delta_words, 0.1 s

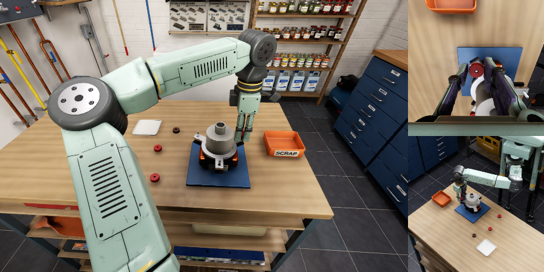R 117 364 448, 0 100 0, -5 0 -100, 32. Base. Camera 473, 0 65 76, 100 0 0

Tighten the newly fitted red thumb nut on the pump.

R right 0 ccw 30 B500500500
